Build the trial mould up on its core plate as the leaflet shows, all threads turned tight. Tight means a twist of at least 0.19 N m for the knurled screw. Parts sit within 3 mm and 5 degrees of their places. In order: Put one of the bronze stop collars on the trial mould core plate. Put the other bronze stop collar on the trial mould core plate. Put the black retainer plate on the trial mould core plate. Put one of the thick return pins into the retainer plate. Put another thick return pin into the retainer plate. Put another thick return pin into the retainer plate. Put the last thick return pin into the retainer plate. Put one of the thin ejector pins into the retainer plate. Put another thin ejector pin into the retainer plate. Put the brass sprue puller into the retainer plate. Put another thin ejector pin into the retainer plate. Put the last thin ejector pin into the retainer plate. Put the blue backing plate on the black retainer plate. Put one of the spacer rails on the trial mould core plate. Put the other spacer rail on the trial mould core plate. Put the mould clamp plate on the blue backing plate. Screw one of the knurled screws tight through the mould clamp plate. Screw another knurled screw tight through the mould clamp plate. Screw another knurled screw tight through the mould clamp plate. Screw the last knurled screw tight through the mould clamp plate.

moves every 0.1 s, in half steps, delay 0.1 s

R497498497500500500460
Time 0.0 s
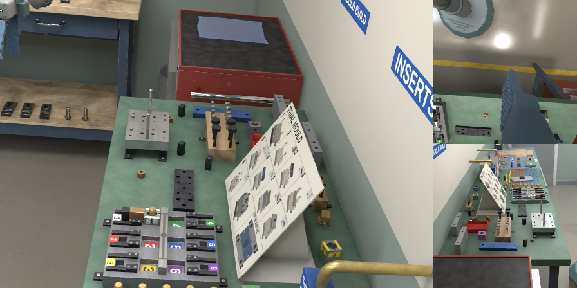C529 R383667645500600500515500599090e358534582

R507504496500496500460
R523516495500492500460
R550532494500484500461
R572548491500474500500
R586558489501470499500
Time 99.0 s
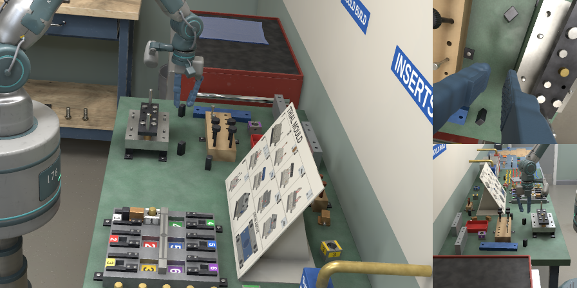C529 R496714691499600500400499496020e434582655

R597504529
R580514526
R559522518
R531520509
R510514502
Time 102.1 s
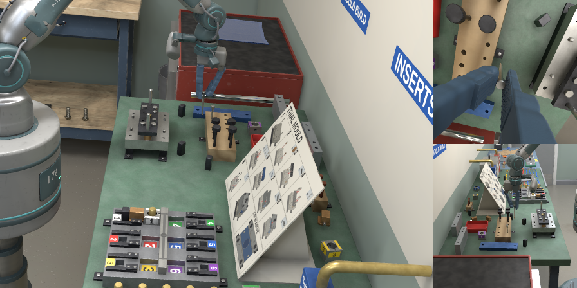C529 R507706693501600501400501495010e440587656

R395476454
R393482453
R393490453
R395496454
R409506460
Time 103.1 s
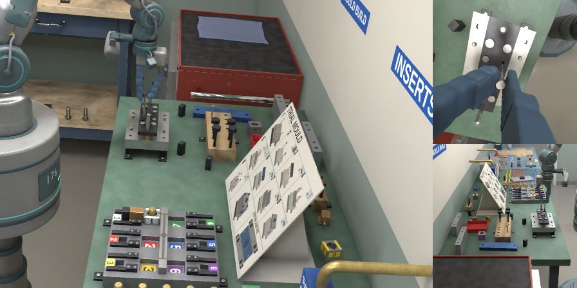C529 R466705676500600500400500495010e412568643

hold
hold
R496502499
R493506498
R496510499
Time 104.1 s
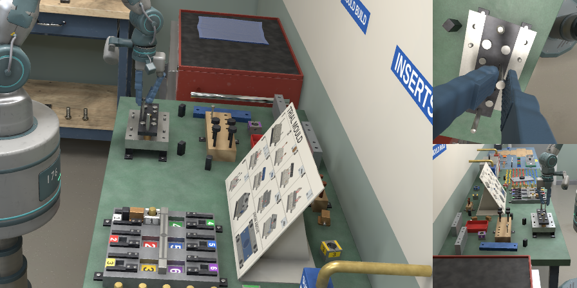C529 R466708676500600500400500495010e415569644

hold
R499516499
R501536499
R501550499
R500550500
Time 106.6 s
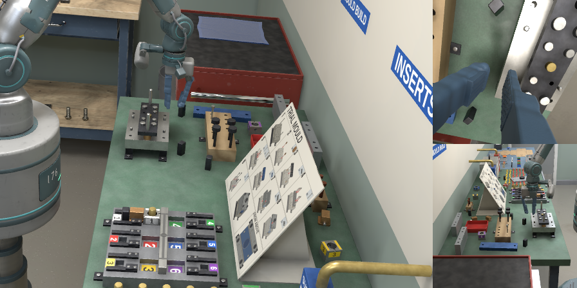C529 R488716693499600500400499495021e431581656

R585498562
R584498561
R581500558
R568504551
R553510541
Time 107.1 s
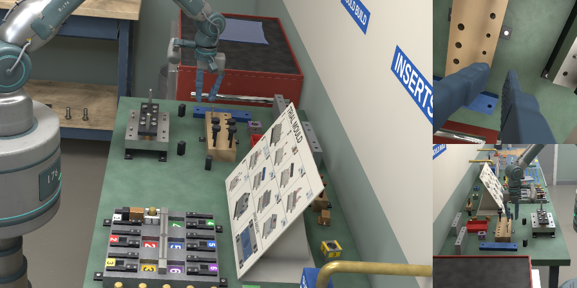C529 R513717711499600500400499495021e446599667

R531510523
R511508509
R501502501
hold
hold
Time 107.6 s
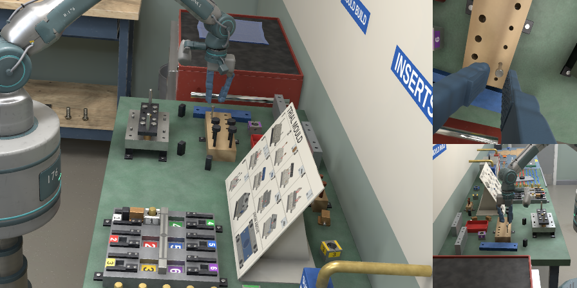C529 R518720714500600500400500495021e449604669

R499514499
R499530499
R500534497
R503526497
R500516497
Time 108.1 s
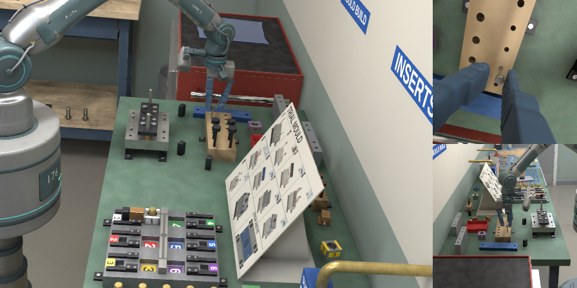C529 R518727714500600500400500495021e451607670

R499506499
hold
hold
R497498497499502499479
hold
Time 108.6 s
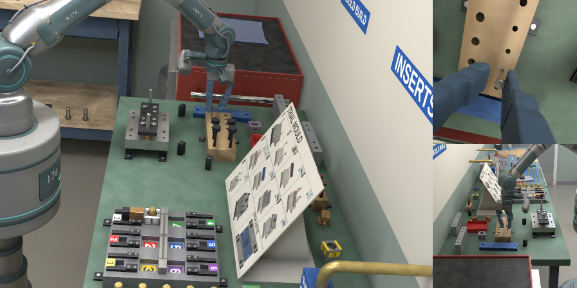C529 R518728714500600500400500495021e452608671

R497496500500500500500
R499496499
hold
hold
hold
R497482500
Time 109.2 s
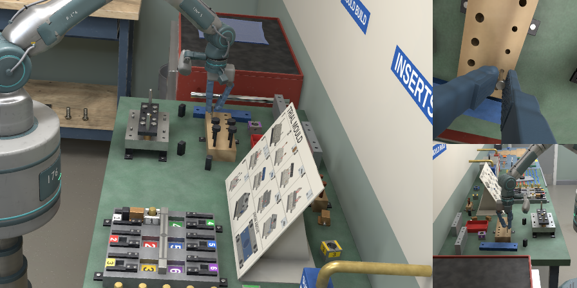C529 R518728714500600500400500495010e452608671

R496464499
R494436497
R487420493
R464418482
R440430472
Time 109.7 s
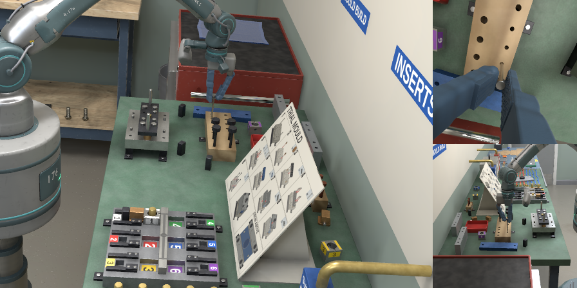C529 R517714714501600500400501495010e446598667

R421444462
R414458457
R409472454
R406480454
R406484454
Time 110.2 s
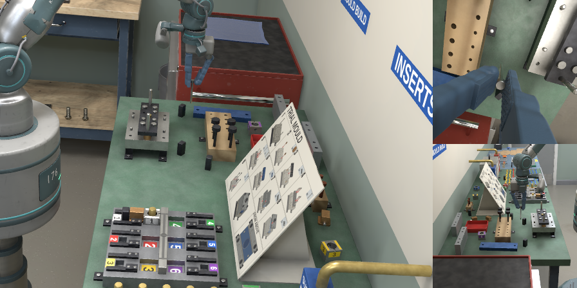C529 R498703705501600500400501495010e432583659

R405486453
R406492454
R410498456
R426510463
R445518472
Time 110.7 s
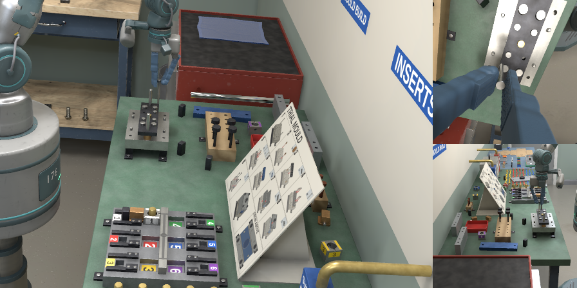C529 R473701693501600500400501495010e416571650

R469518485
R487512493
hold
R499500499
hold
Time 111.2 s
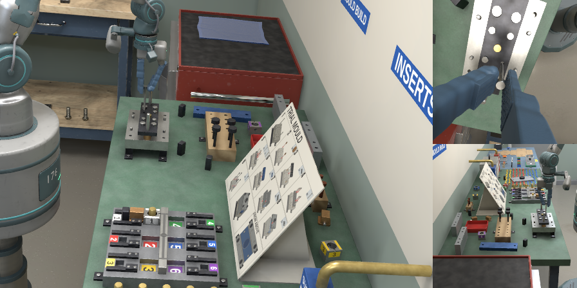C529 R466705689500600500400500495010e414570649

hold
R496502499
R496508499
R497510497
R497510497
R497508497
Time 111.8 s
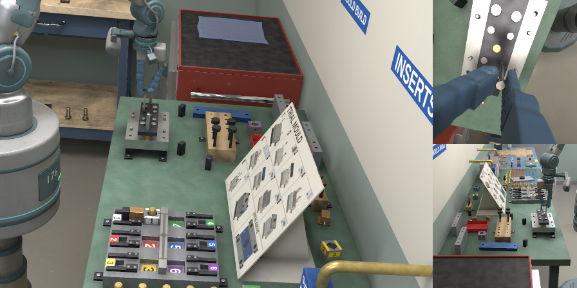C529 R465707689500600500400500495010e415571650

R499506499
R499502499
hold
hold
R496516499
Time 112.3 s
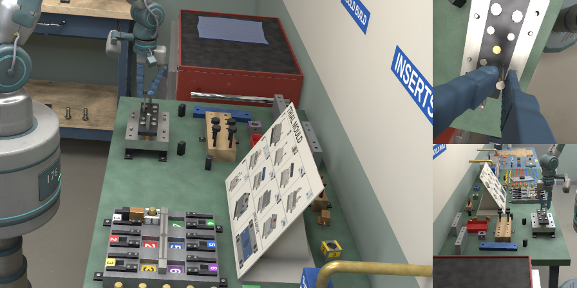C529 R466709689500600500400500495010e416571651

R499536499
R500550500
R500550500
R499536499
R499520499501500499511
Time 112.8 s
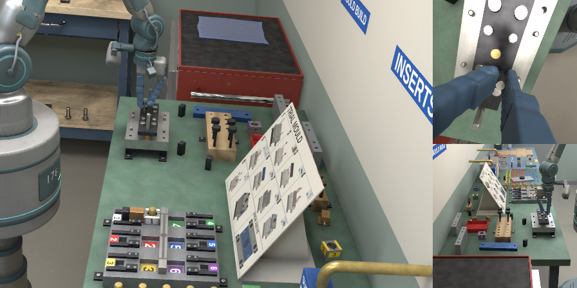C529 R466718689500600500400500495010e422575656

hold
R499500499
hold
hold
R496496499
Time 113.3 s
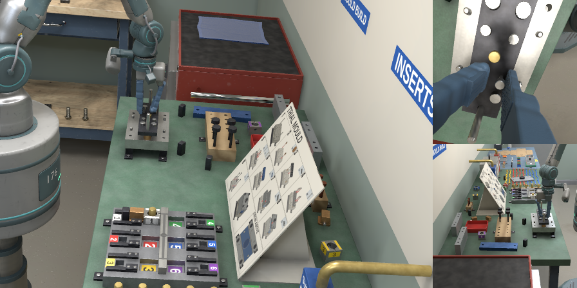C529 R466721689500600500400500495021e423577657

hold
R496496499
R496496499
hold
hold
R499478499
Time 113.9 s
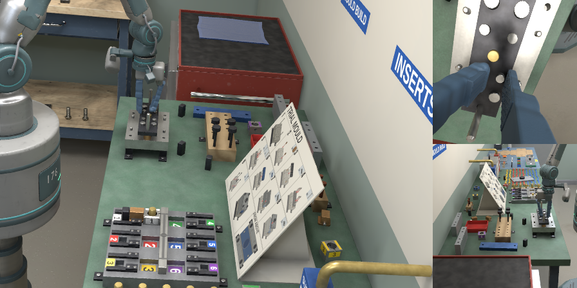C529 R465721689500600500400500495021e423576657

R501458501500496500500
R517442512500486500500
R538440525500472500540
R560458539500460500540
R573482549500450500540
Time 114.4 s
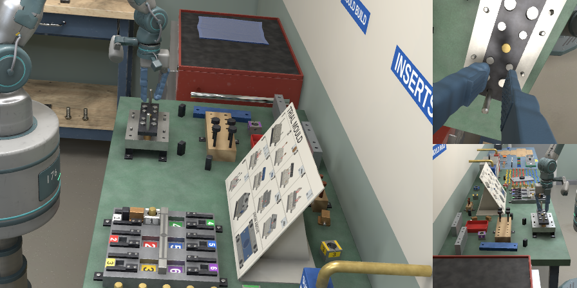C529 R469711692500600500401500485023e419574654

R578502552500446500526
R578512552499444499500
R578520552500444497500
R577524554501446499500
R578528552501446499500
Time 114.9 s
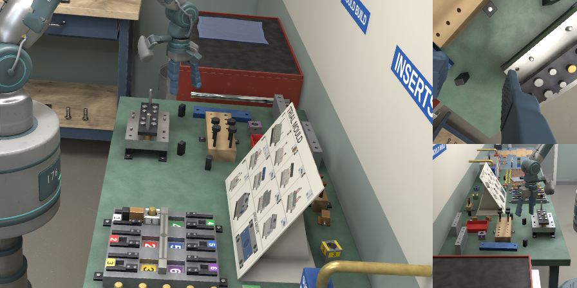C529 R493712708500600500424500435068e435588665

R578530552500446497500
R578532552500446497500
R578534552501446499500
R578536552503446497500
R577536551503448497500
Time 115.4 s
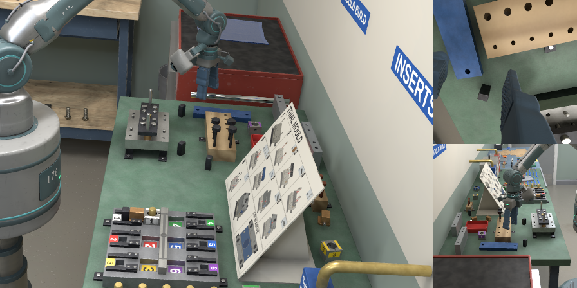C529 R515722723499600499466499406068e450610675

R566532545500454497500
R550528535500464497500
R529520522503478497500
R514512509503490497500
hold
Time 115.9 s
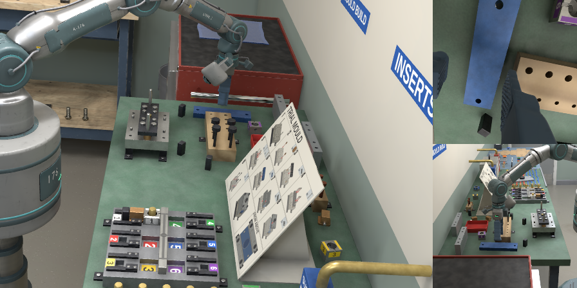C529 R528730732499600500498500400068e457627680

hold
hold
R499514499
R499532499
R497544497
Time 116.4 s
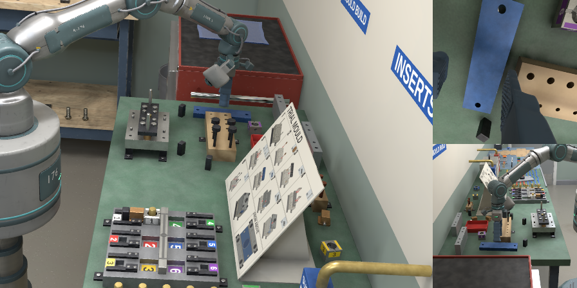C529 R529732732500600500499500400068e457629680

R497544497
R499538499
R499530499
R497516500
R496506499
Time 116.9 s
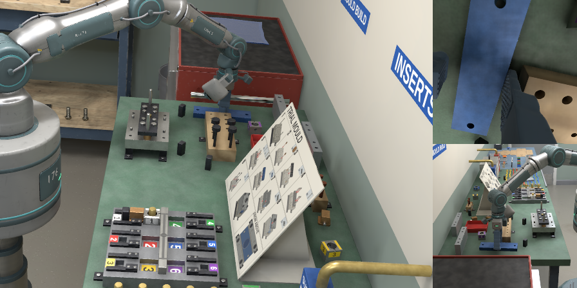C529 R529743732500600500499500400068e459636681

hold
hold
hold
R499496499500500500460
R499496499500500500460
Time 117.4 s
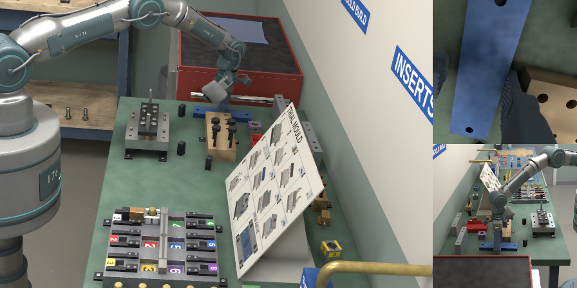C529 R529744732500600500499500400068e459636682

R497496497500500500460
R497496497500500500460
R497496497500500500490
R497496497500500500490
R497496497500500500490
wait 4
R496480499
R496460499
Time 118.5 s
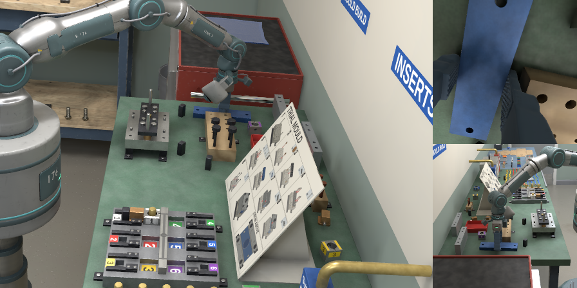C529 R529744732500600500499500400056e459637682

R494430497501502499500
R489408491501508499500
R476408478501518501500
R464424468501528501500
R458444462501534501500
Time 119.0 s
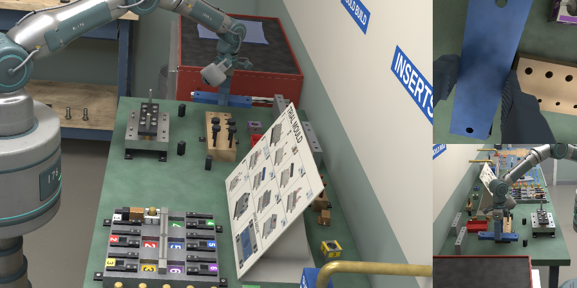C529 R527728731500600500492500400055e456623679

R454452461500536500500
R455460460500536500500
R454462461501536501500
R455466460501538501500
R455468460501538501500
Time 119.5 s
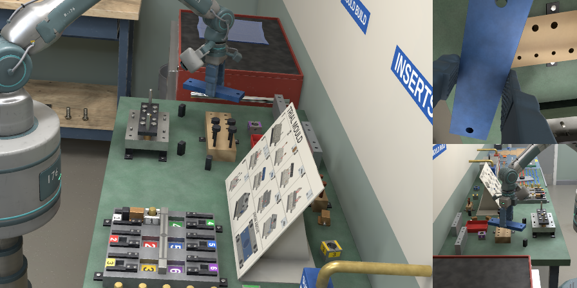C529 R516716721501600500459501409055e447603672

R454470461500536500500
R455472462499536501500
R455474462501536501500
R455476460501536501500
R455474460500536500500
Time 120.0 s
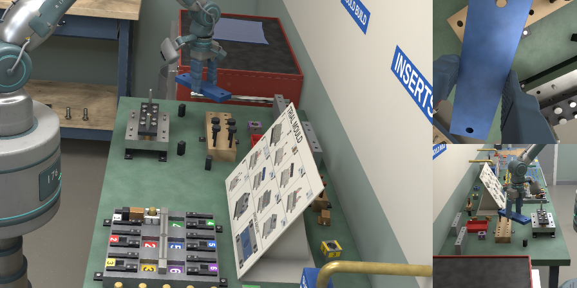C529 R504710711500600500430500429056e439590665

R457476461500536500500
R457478461500536500500
R455478460500536500500
R455478460500536500500
R457480461500536500500
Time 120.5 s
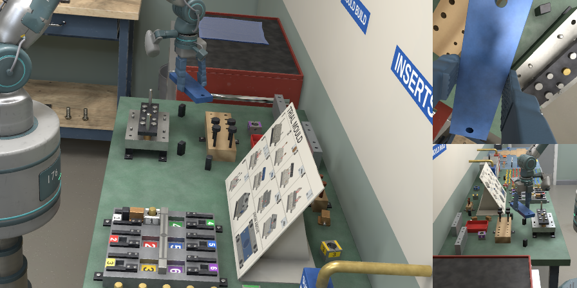C529 R493705700500600500410500457055e430581657

R457486461501536501500
R455490462501536501500
R462496467500530500500
R471502475499522499500
R482506484500514500500
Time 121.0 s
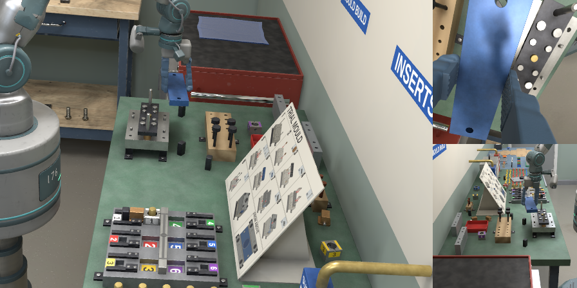C529 R481703690500600500400500490056e422574650

R490506493500506500500
R496502496
R497498497500500497500
hold
hold
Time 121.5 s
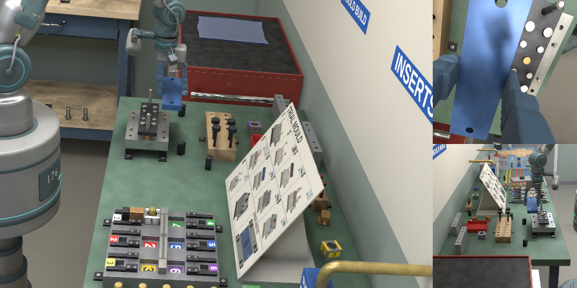C529 R480705688500600500400500495056e422574650

R483494494
R468494487
R448494478
R438494473
R445496478
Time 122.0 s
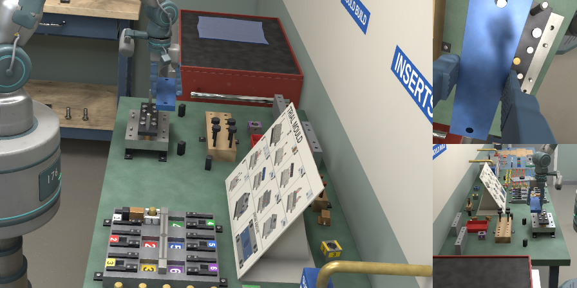C529 R474705686500600500400500495056e418571648

R461498485
R475504491499500501500
R486506494
R493508496
R496508496
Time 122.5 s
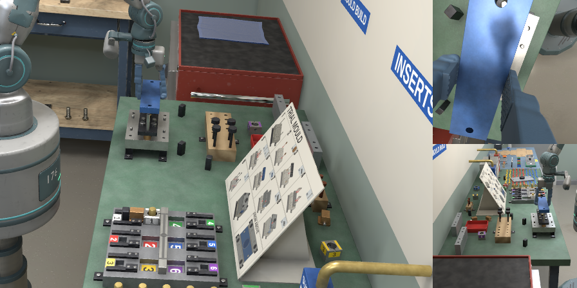C529 R465707682500600500400500495056e413569647

R497506497
R497504500
R497502500
hold
hold
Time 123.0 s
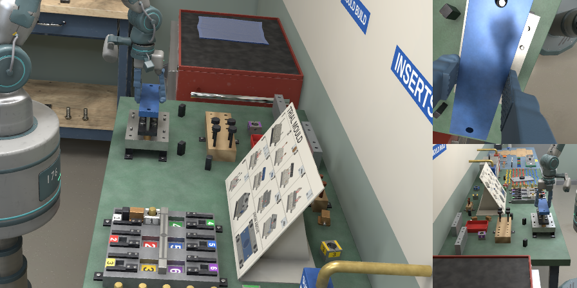C529 R464710682500600500400500495055e415570648

hold
R499504499
R499518499
R499530499
R499536499
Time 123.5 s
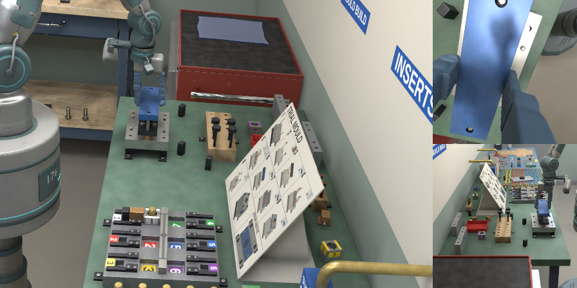C529 R464713682500600500400500495055e417571649

R499532499
R499526499
R499516499
R499510499500500500510
R499502499501500499509
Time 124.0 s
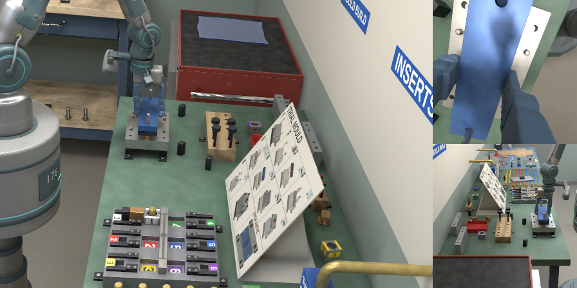C529 R464722682499600499400499495056e423575654

hold
hold
hold
R496496499
hold
hold
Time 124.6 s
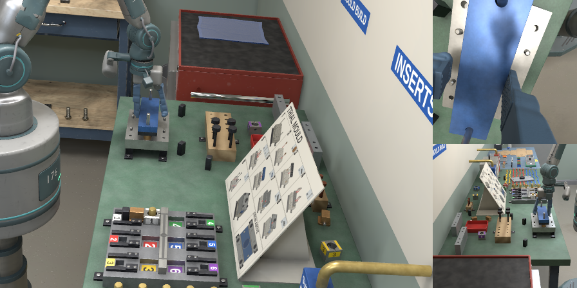C529 R464721682500600500400500495065e423575653

hold
R496480499
R500462500
R523454503
R549458508500500500475
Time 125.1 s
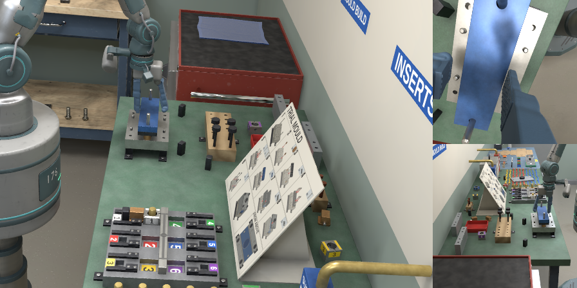C529 R465716682500600500400500495065e420573652

R579470513
R599482519
R609490520
R610494522
R609498520
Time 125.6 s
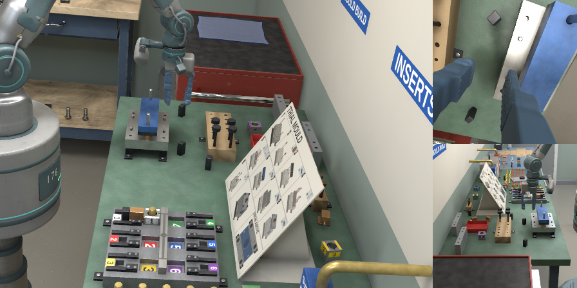C529 R492711688499600500400499495040e432580653

R609502520
R610504519
R610504522
R609506520
R606508520
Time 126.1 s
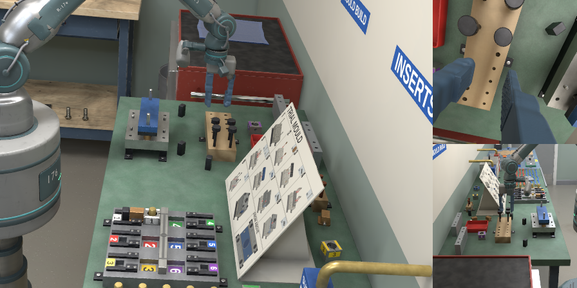C529 R520713693499600500400499495040e446593657

R592510517
R575510514
R547510508
R520508503
R504502501
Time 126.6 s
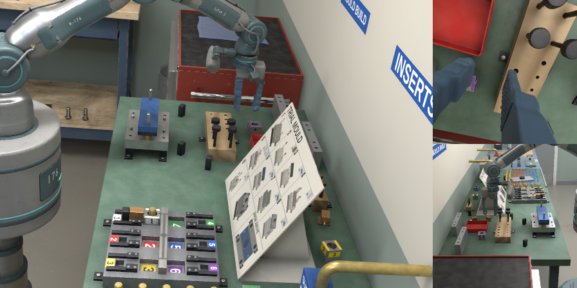C529 R540716697499600500400499495040e460611660

hold
hold
hold
B502504500
B506514500
B512528500
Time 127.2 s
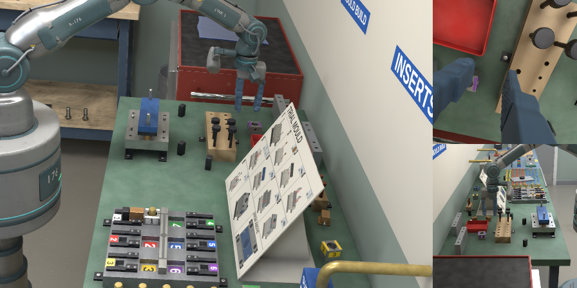C529 R541716698500600500400500495040e462612663

B517541500
B520549501
B521551501
B520549501
B517541500
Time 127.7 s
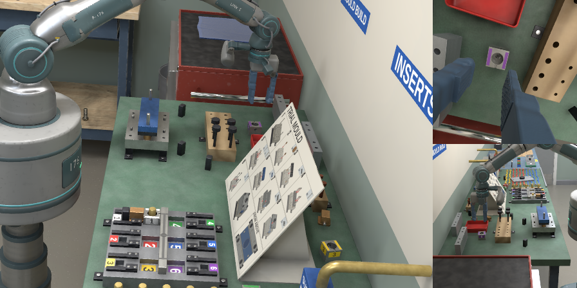C529 R553717718500600500400500495040e473612681

B513530500
B507515500
hold
hold
hold
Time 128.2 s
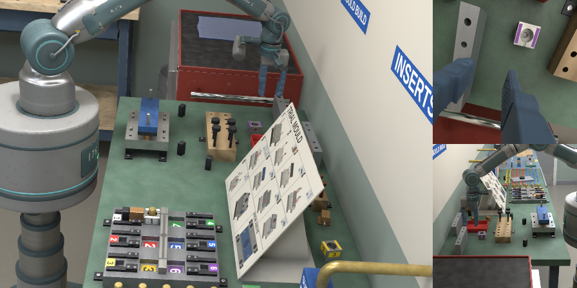C529 R560716730500600500400500495040e480611693

hold
hold
hold
hold
R508498503
